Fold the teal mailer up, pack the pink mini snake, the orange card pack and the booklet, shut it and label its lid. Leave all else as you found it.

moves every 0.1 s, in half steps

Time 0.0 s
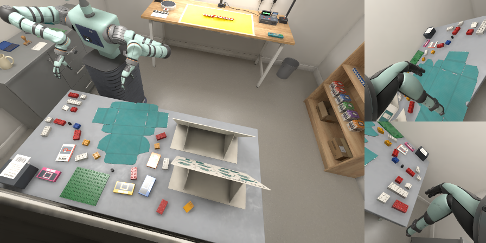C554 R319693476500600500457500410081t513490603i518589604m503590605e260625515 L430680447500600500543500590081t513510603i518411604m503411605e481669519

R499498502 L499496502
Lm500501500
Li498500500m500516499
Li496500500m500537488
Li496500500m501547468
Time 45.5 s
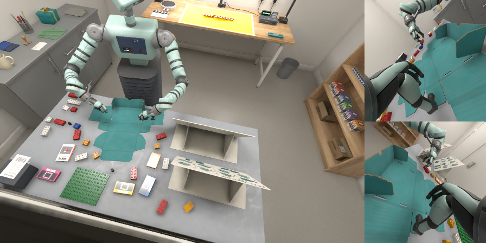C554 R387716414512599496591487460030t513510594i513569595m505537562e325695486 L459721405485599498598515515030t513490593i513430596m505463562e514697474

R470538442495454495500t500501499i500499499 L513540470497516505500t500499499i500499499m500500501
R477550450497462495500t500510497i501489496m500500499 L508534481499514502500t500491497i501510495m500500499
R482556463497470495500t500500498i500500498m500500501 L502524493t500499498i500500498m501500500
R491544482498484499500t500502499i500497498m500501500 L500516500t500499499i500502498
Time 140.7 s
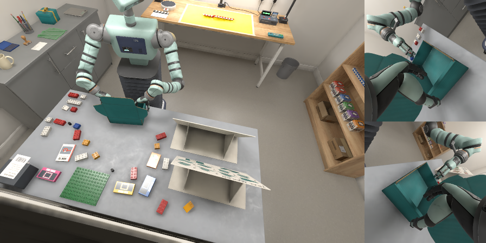C554 R396709425499597478600500494060t513503604i518575605m504576605e339705487 L451710422499597478600500496060t513497605i517424605m504424605e508707481

R484408548518508497500 L515412542520494499500
R485408560506510498500e451452486 L516410554508490500500
R485410562502510499500e454448489 L517412558502490501500
R485410562502510499500e452440490 L517414558502490501500
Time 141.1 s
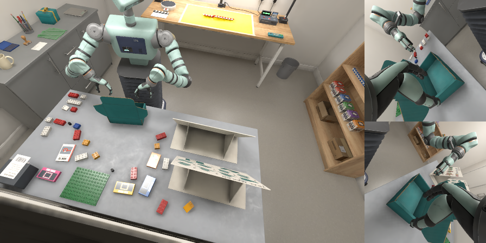C554 R393690438498598482599500486060t513503604i518575605m504576605e328693482 L455691434501598483600500503060t513497605i517424605m504424605e519695475

R485412560502510499500e452432492 L517414556502490501500
R485412560502510499500e452424492 L517414556502492501500
R483410560504510499500e455418495 L517414556502492499500
R469418556504510499500e453422510 L524416554502490499500
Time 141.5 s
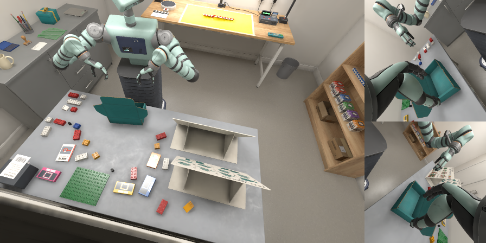C554 R389671450496598483598500478060t513503604i518575605m504576605e317676481 L459673445502599483599499511060t513497605i517424605m504424605e530679473

R451426548502512499500e446432531 L535418549502488501500
R429454527502512499500e445462550 L557442528502488501500
R408484503502512499500e449498565 L582474503502488501500
R398506489502512499500e458520569 L593498484502488501500
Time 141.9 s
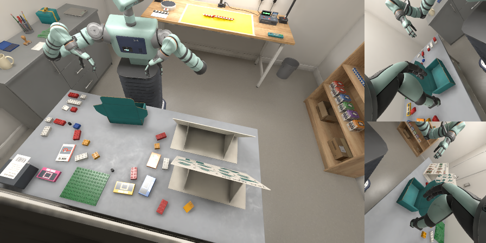C554 R371663454496599484595499469060t513503604i518575605m504576605e305668491 L473663449502599485598501520060t513497605i517424605m504424605e541669480

R396514484502510499500e469526564 L596510473502490499500
R398518481502510501500e476524558 L595518469502490499500
R396518482501510502500e481520553 L595518469499490498500
R396516484501510502500e485516545 L596518471499490498500
